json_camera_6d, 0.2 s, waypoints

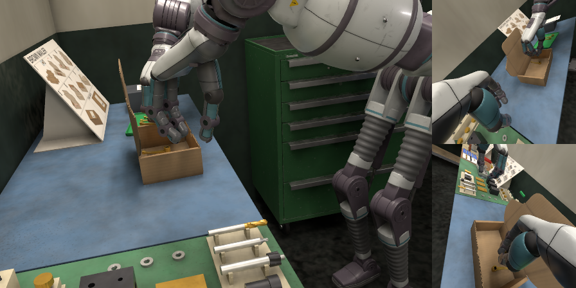R -123 -69 951, 9 92 39, -44 38 -81, 1, tips 22 45 153, 30 61 153, 5 72 155. L -39 -24 632, 9 92 38, 90 9 -44, 27, tips 21 -34 153, 30 -82 154, 6 -82 155. Base. Camera 1243, -9 -92 -38
{"right": {"position": [-0.123, -0.069, 0.951], "rotation": [0.894, 0.100, -0.436, -0.439, 0.384, -0.812], "gripper": 0.001, "thumb": [0.022, 0.045, 0.153], "index": [0.030, 0.061, 0.153], "middle": [0.005, 0.072, 0.155]}, "left": {"position": [-0.039, -0.024, 0.632], "rotation": [0.435, -0.379, 0.817, 0.896, 0.088, -0.436], "gripper": 0.027, "thumb": [0.021, -0.034, 0.153], "index": [0.030, -0.082, 0.154], "middle": [0.006, -0.082, 0.155]}, "base": [0.000, 0.000, 0.000]}

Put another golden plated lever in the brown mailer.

{"right": {"position": [-0.120, -0.063, 0.939], "rotation": [0.894, 0.100, -0.437, -0.440, 0.373, -0.817], "gripper": 0.000, "thumb": [0.022, 0.055, 0.150], "index": [0.030, 0.057, 0.152], "middle": [0.006, 0.065, 0.152]}, "left": {"position": [-0.039, -0.024, 0.632], "rotation": [0.435, -0.379, 0.817, 0.896, 0.089, -0.435], "gripper": 0.027, "thumb": [0.022, -0.034, 0.153], "index": [0.030, -0.082, 0.154], "middle": [0.006, -0.082, 0.155]}, "base": [0.000, 0.000, 0.000]}
